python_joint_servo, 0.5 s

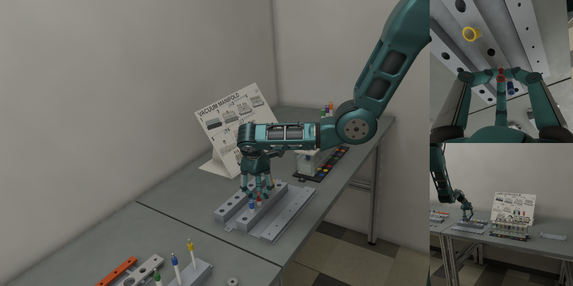R joints -51 17 73 -40 -85 -95, 388 268 78, 0 0 -100, -85 53 0, 10, tips 0 -14 151, 11 6 151, -11 7 151. Torso joints 828. Base. Camera -405 653 674, 86 -29 -41, -38 -91 -15
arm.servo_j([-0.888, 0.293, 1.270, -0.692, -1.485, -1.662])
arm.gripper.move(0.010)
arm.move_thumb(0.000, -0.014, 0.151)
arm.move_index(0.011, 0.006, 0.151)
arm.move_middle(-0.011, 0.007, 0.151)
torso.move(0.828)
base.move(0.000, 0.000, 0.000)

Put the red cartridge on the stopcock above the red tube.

arm.servo_j([-0.888, 0.284, 1.414, -0.689, -1.589, -1.748])
arm.gripper.move(0.000)
arm.move_thumb(0.000, -0.005, 0.146)
arm.move_index(0.000, -0.001, 0.144)
arm.move_middle(0.000, 0.000, 0.144)
